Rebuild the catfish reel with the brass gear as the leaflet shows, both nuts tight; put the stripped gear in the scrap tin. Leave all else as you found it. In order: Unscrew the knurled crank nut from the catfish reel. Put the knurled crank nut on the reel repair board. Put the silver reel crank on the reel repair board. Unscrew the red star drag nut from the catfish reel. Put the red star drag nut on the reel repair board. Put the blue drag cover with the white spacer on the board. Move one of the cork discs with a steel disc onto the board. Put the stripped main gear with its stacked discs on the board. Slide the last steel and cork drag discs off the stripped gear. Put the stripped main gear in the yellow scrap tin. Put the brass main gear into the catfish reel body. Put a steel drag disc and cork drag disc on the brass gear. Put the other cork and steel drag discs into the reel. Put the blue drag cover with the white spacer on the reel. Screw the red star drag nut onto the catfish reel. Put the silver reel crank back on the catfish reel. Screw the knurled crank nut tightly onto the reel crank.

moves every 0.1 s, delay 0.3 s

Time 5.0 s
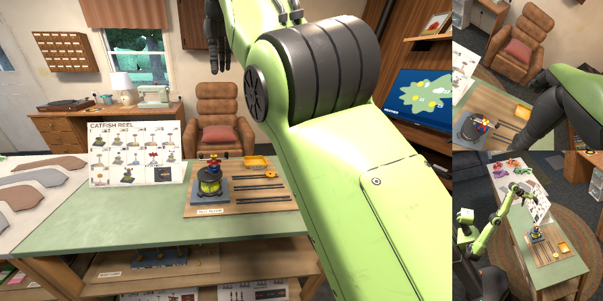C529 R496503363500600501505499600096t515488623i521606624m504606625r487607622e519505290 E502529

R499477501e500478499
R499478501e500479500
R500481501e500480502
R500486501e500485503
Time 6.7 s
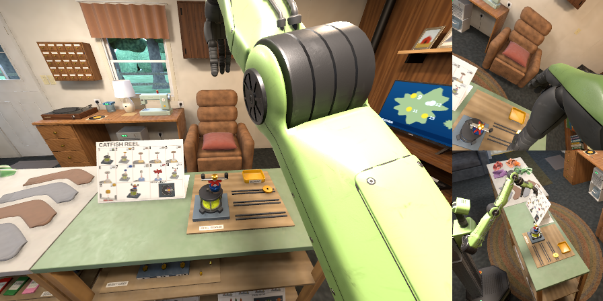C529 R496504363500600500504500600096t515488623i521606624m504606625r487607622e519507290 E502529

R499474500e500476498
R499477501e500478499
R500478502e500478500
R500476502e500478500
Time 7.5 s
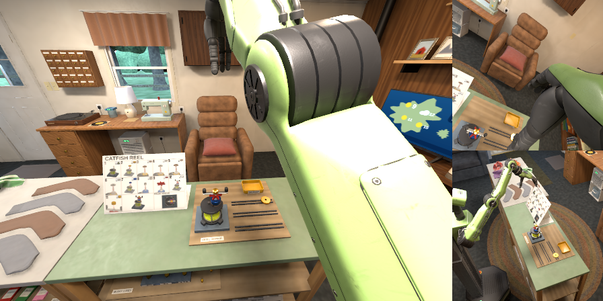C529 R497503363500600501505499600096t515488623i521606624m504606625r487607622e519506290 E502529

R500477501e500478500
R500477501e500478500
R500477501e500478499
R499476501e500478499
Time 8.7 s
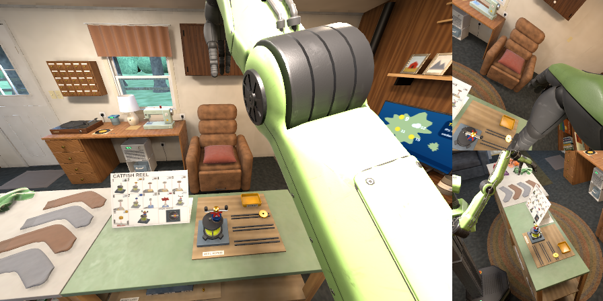C529 R496505363500600500504500600096t515488623i521606624m504606625r487607622e519506290 E502529

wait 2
Ri499500500m500495500r500499500
Ri497500500m500471496r500482501
Ri495500500m501447477r501452490
Ri495500500m502447460r502438461
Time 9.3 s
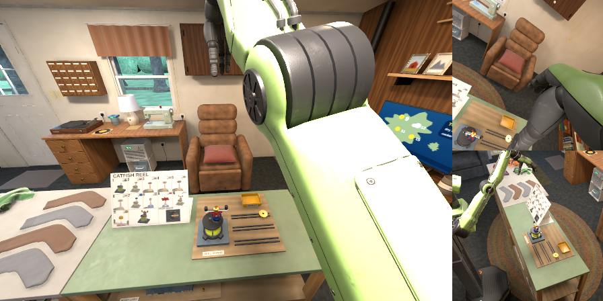C529 R496504363500600500504500600096t515488623i521606624m504606625r487607622e519506290 E502529

Rm502469455r502456449
Rm501489471
Rm500499489r501498480
Rm500499497
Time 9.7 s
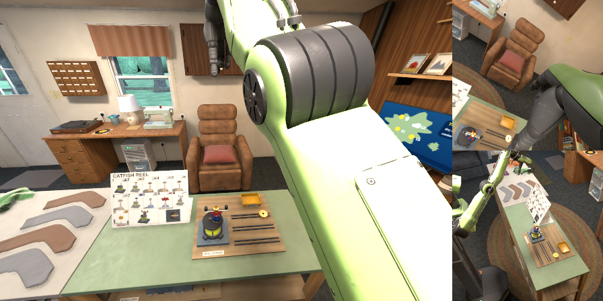C529 R496504363500600500504500600074t515488623i516605624m505548595r489547598e519506290 E502529

Rr500500496
Rt500501500i500498501
R501502501t500509502i500485502r500500499
R503504502499500500500t500512501i500483501
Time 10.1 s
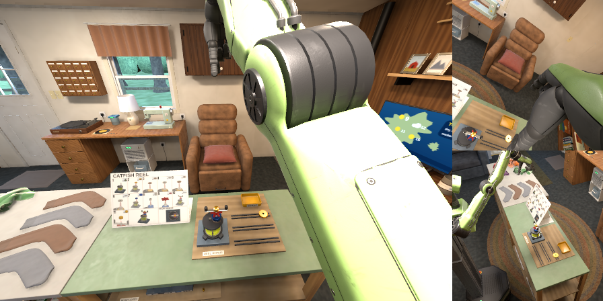C529 R496504363500600500504500600072t515488623i515605624m506543575r490540567e519506290 E502529

R504507503498499500500t500515501i500487500
R505508503498499500500t500511500i500490500
R505509504497500500500t500511500i500487500
R505509503497500500500t500512500i500488500
R505510503497499501500t500511500i500489500
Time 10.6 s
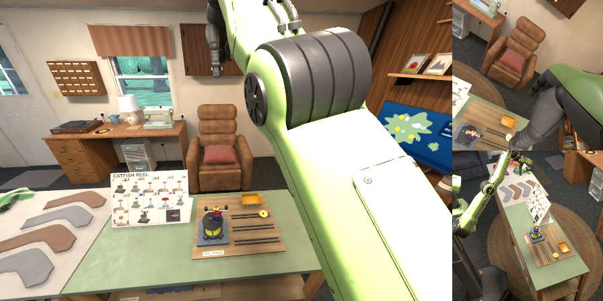C529 R497506364500600498504502600051t515500625i515589625m506543575r490540566e520507292 E502529

R506511504498499501500t500510500i500495500
R508514506497499501500t500504500i500499500
R508515506497498500500t500502499i500495499m500501499r500500499
R508516508498498500500t500502500i500498500m500501500r501500500
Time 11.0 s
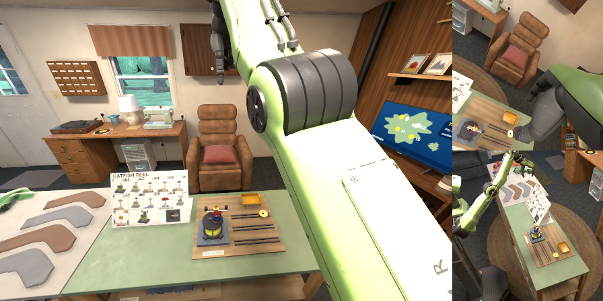C529 R500510365499600494503506600030t515514625i515575625m506543574r490540566e521511296 E502529

R509518510499498501500t500502500i500498500r500500501
R510520512499498501500t500507499i500495499m500500499r500500499
R511522514500498501500t500501500i500499500m500500501r499500500
R512525515501498501500t500505499i500495499m500500499r500500499
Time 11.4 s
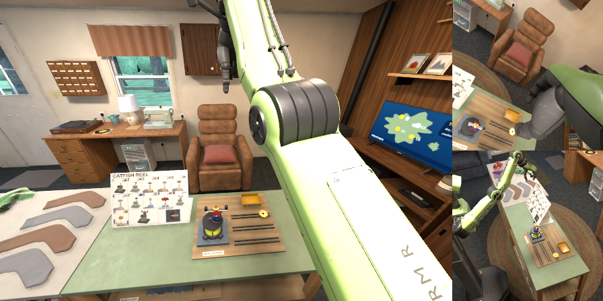C529 R503516368499600491501509600023t515519624i515571625m506544574r490540566e523518301 E502529

R512527515501498501500t500499501i500503501m500500501r500500501
R514529514502498501500
R516531512504498502500
R517534510505499502500
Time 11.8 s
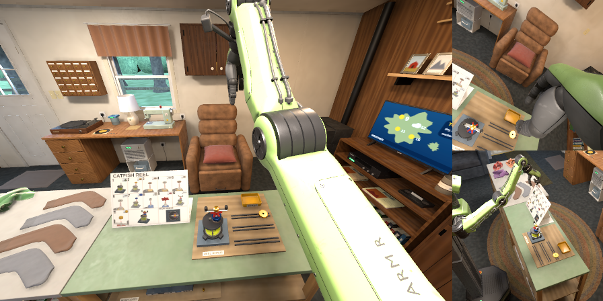C529 R508526374497600491497509600018t515523624i515569625m506544574r490540566e526529307 E502529

R519537508506500503500
R520539504507500503500
R521540498508501502500
R522541492508502502500
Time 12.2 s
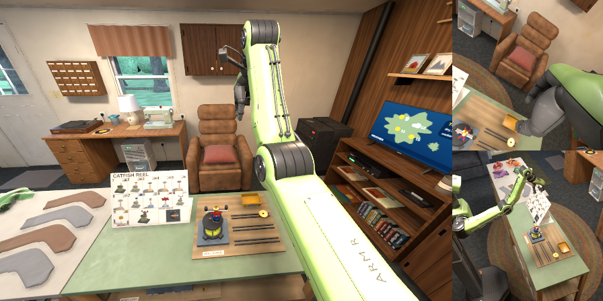C529 R514540379495600496494504600020t515522625i516571626m506544574r490540566e530547313 E502529

R522543487508503502500
R522544483506504501500
R521544479504504500500
R519543477503504500500
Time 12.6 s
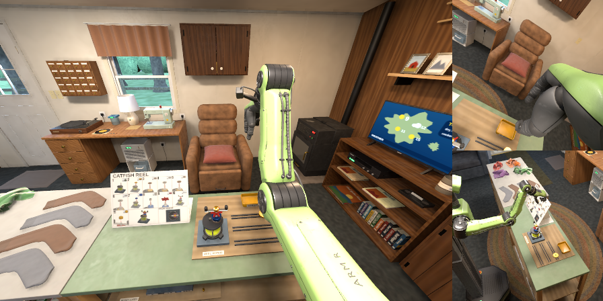C529 R524558379491599509496491600020t515522625i516571626m506544574r490540566e534573313 E502529

R518543477501504499500
R516542477499503499500
R514540476498503499500
R513539476497503498500
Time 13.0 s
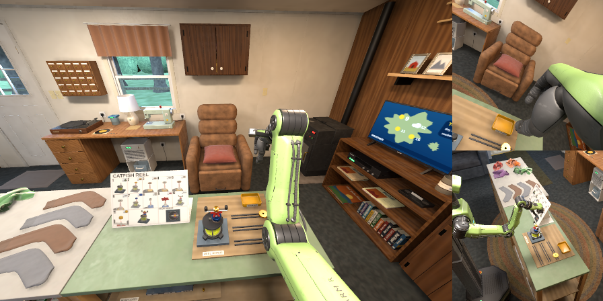C529 R532577371491598518502483598020t515522625i516571626m506544574r490540566e538598305 E502529

R512538477496502498500
R511535479496502498500
R510533479495502498500
R509530480495502499500
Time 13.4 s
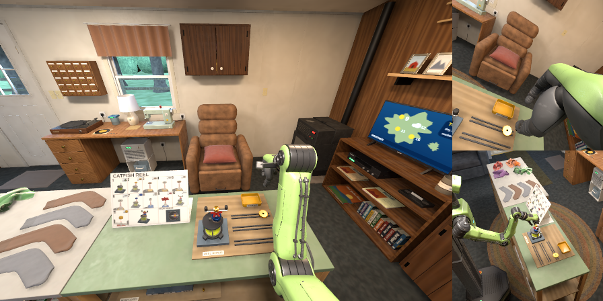C529 R539595360493598516506484599020t515522625i516571626m506544574r490540566e542615294 E502529

R508527482495502499500
R507525484495501499500
R506523485495501499500
R505521487497501499500
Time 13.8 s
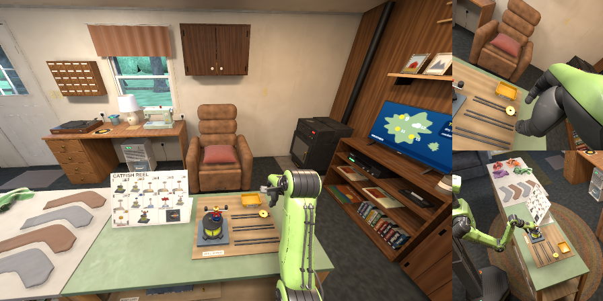C529 R543610350496599510509490599020t515522625i516571626m506544574r490540566e545626283 E502529

R505519490499501499500
R504517492499501499500
R504516493
R503514494500500499500
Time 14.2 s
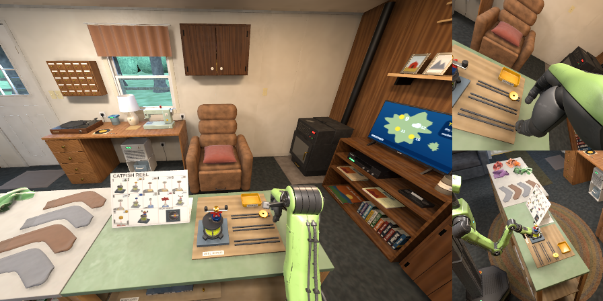C529 R546620344498600504511496599020t515522625i516571626m506544574r490540566e547632275 E502529

R503513494500500499500
R503511494500500499500
R503510495502500499500
R502507497
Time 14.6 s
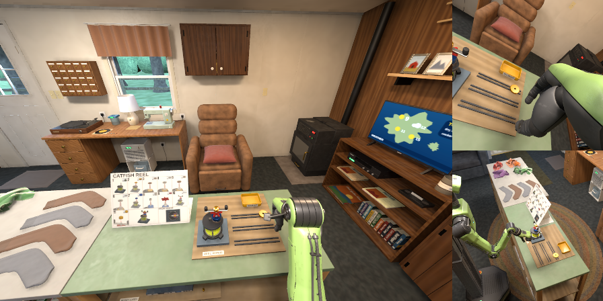C529 R548628340499600503512497599020t515522625i516571626m506544574r490540566e548636268 E502529

hold
R500501500
hold
hold
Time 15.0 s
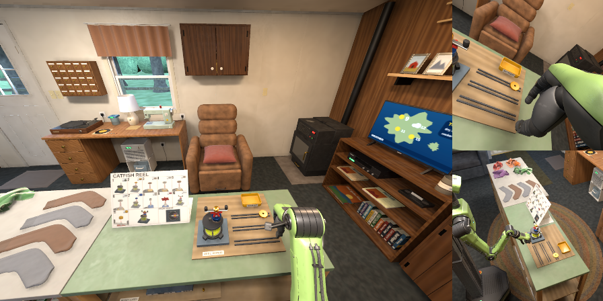C529 R549632338501600505512495599020t515522625i516571626m506544574r490540566e549638263 E502529

B500500496
B500500485
B500500469
R501499499 B500500455
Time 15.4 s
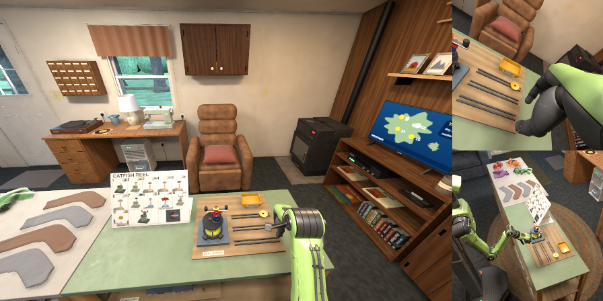C529 R549632338501600505512495599020t515522625i516571626m506544574r490540566e549638262 E502529

B500500444
R501500499 B500500435
B500500430
R500500500500500500500 B500500429
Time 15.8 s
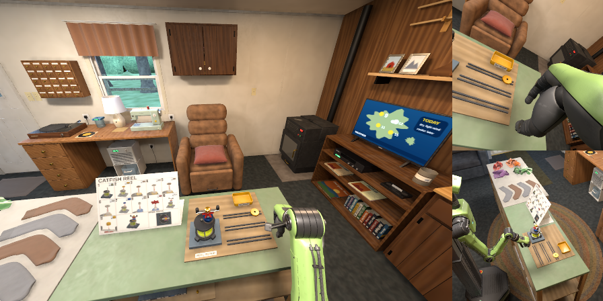C529 R549632338501600505512495599020t515522625i516571626m506544574r490540566e549638262 E502529

B500500432
B500500437
B500500447
B500500459
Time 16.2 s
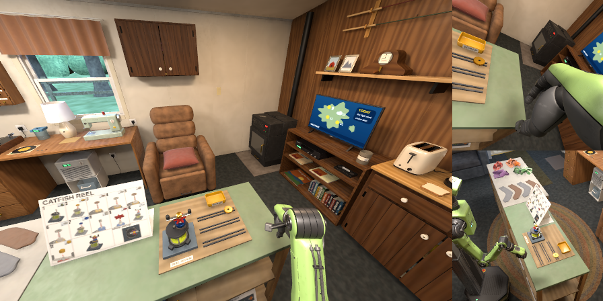C529 R549632338501600505512495599020t515522625i516571626m506544574r490540566e549638262 E502529

R499500500 B500500472
B500500487
R499500501 B507500498
B520500502
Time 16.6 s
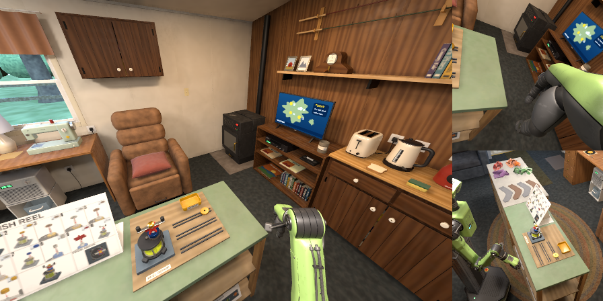C529 R549632338501600505512495599020t515522625i516571626m506544574r490540566e549638262 E502529

B535500501
B546500501
B553500501
B554500500
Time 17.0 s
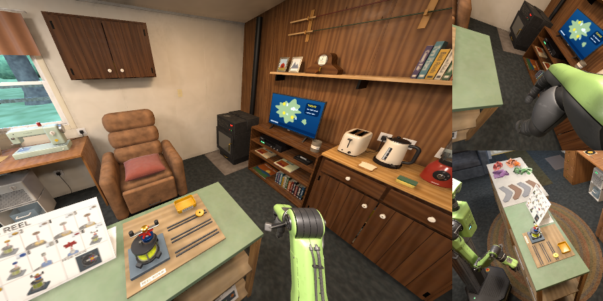C529 R549631339501600506512494599020t515522625i516571626m506544574r490540566e549638264 E502529

B549500500
B539500500
B523500500
B508500501
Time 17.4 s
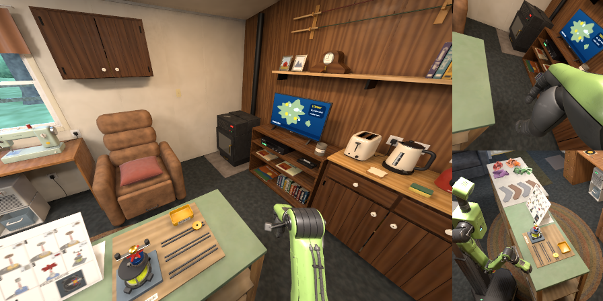C530 R549632338501600505512495599020t515522625i516571626m506544574r490540566e549638262 E502529

B501500506
B499500515
B499500525
R499501503500500500500 B500500534
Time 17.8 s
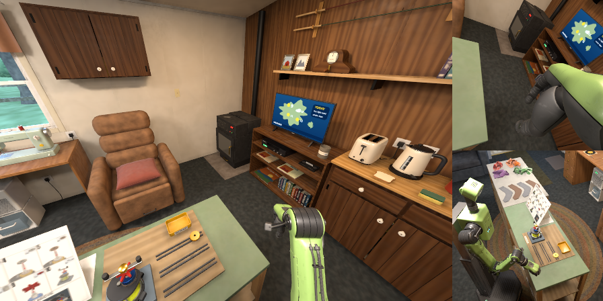C530 R549632338501600504512496599020t515522625i516571626m506544574r490540566e549638261 E502529

B500500542
R499500500 B500500550
B500500557
B500500563
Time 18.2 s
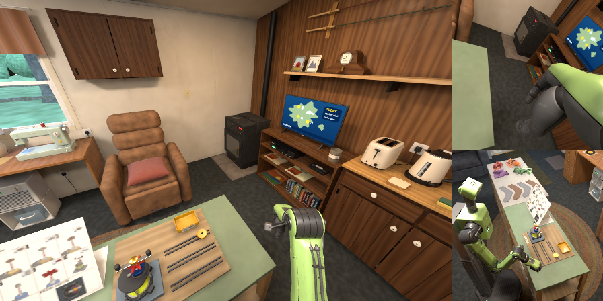C529 R549632338501600505512495599020t515522625i516571626m506544574r490540566e549638262 E502529

R499500501 B500500568
B500500573
B500500577
B500500579
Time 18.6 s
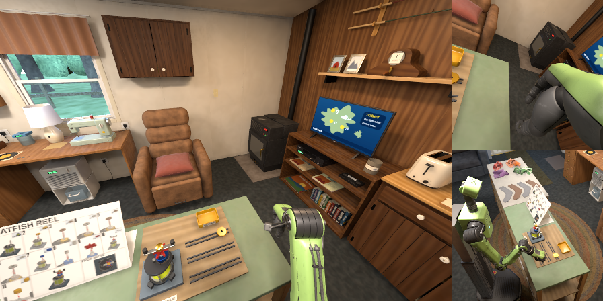C529 R549632338500600505512495599020t515522625i516571626m506544574r490540566e549638263 E502529

B500500580
B500500581
B500500580
B500500578
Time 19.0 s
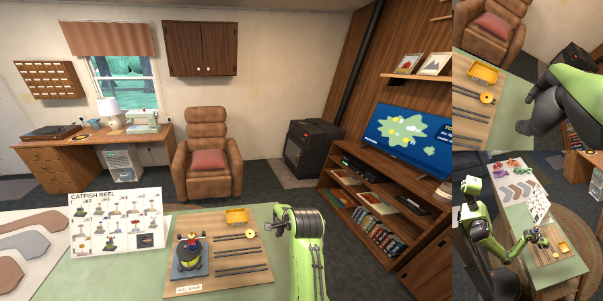C529 R548632338500600505512495599020t515522625i516571626m506544574r490540566e549638263 E502529

B500500575
B500500571
B500500565
B500500559
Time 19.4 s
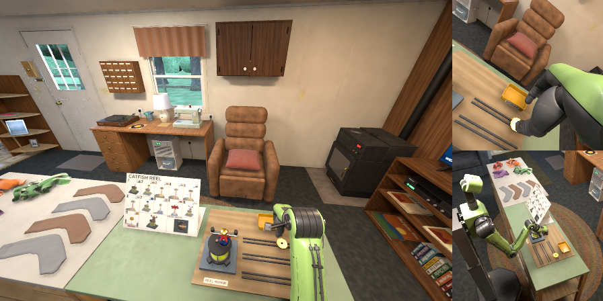C529 R549632338500600505512495599020t515522625i516571626m506544574r490540566e549638262 E502529

B500500552
B500500545
R500500499 B500500536
B500500528
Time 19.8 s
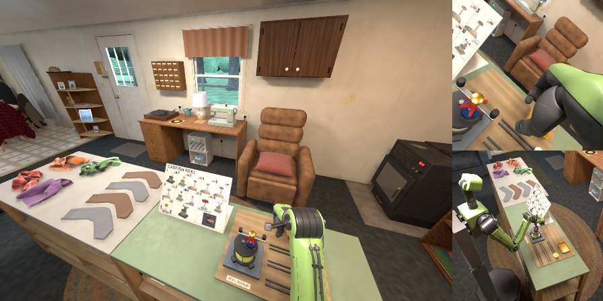C529 R549632338500600505512495599020t515522625i516571626m506544574r490540566e549638262 E502529

B500500519
R500500500 B500500509
R501500500
hold
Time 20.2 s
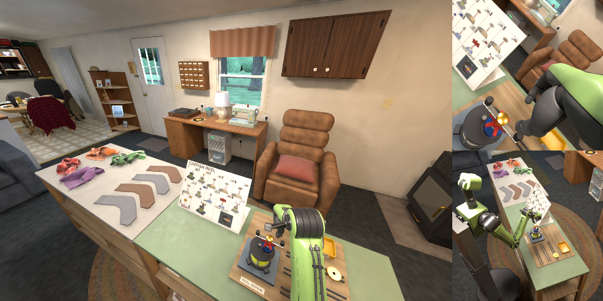C529 R549632338501600505512495599020t515522625i516571626m506544574r490540566e549638262 E502529

hold
R499500500
hold
hold
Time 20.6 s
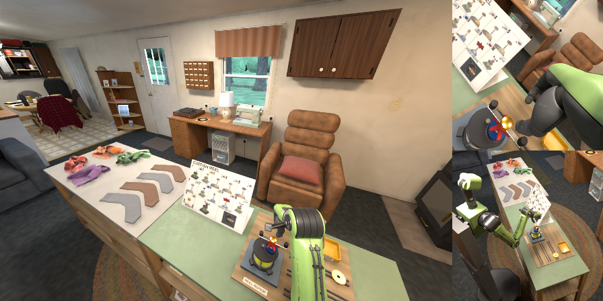C529 R549632338501600505512495599020t515522625i516571626m506544574r490540566e549638262 E502529

hold
E490508
E465529
E432555
E406577
E397584
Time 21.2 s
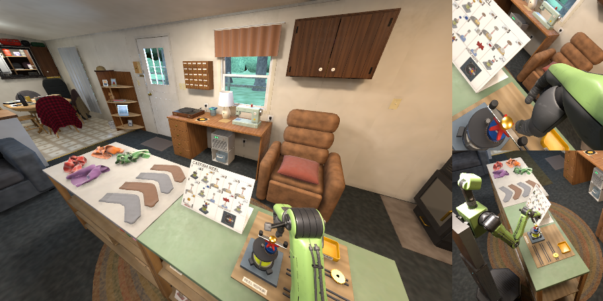C530 R548632339501600505511495599020t515522625i516571626m506544574r490540566e548638263 E501530

E409575
E438550
hold
hold
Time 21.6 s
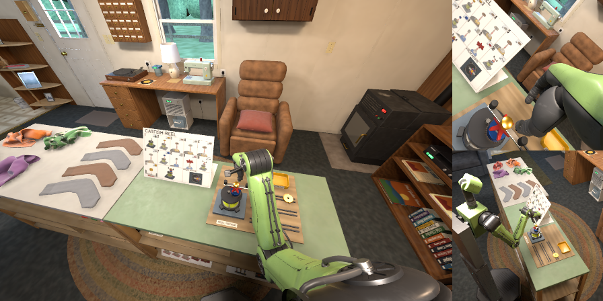C546 R508625350499600505477495597020t515522625i516571626m506544574r490540566e534632279 E482546

hold
hold
hold
hold
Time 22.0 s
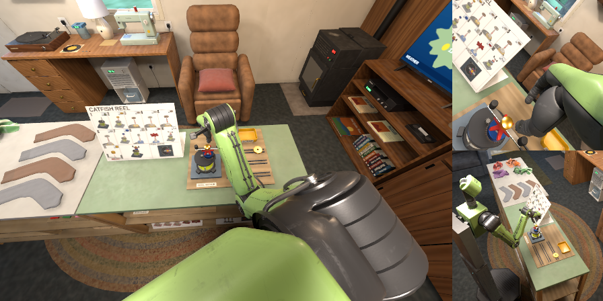C556 R482622352498600505458495590020t515522625i516571626m506544574r490540566e522628287 E469556

R500508500498505503500
R500517501495510506500
R501520501495512507500
R501521501495513508500
R501522501495513509500
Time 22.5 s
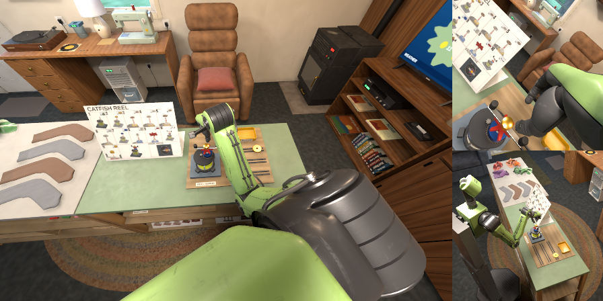C556 R481623352496600504460495592020t515522625i516571626m506544574r490540566e523629287 E469556

R501522500496512508500
R500519500498507505500
R500514500
R500508500
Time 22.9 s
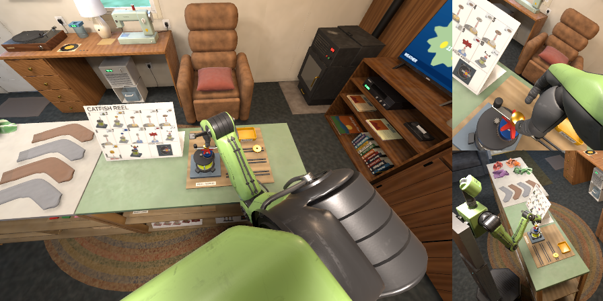C556 R481633352484599498479499598020t515522625i516571626m506544574r490540566e527631282 E469556

R500502500500500500500
hold
hold
R500500500t500506500i500495500
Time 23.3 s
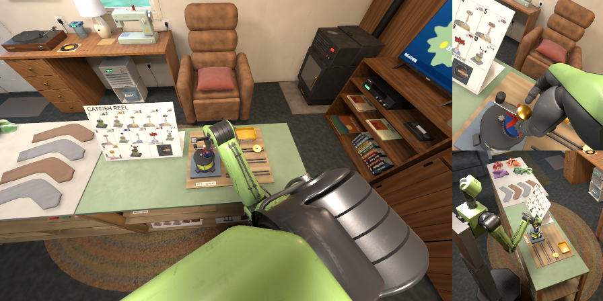C556 R481639352480598497485500599020t515522625i516571626m506544574r490540566e530632278 E469556

R500501501t500507500i500494500
Rt500507500i500494500
Rt500501500i500494500
Rt500501499i500494500
Ri500493500
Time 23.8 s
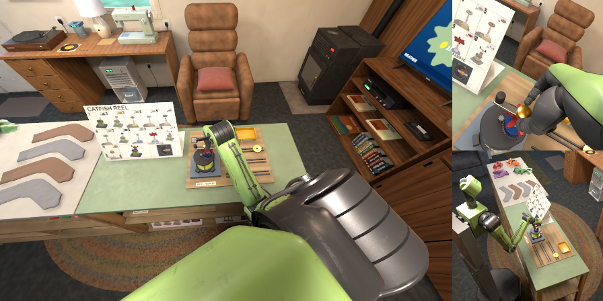C556 R481639352480598497485500599015t515526625i516567626m506544574r490540566e530632278 E469556

Rt501516496i502488496m500500499r500500499
Rt502529491i504477490m500500497r500500497
R499500499501494496500t504538485i506469484
R498499500502488492500m500500497r500500497
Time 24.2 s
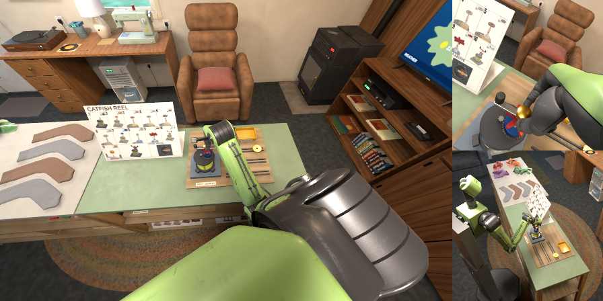C556 R481639352480598497485500599013t515525625i515562627m506544574r490540566e530632278 E469556

R498499500503485490500i506468484m500500497r500500497
R498499500503485490500m500500497
R498499500504485491500t502535485m500500497r500500497
R498499499504484491500
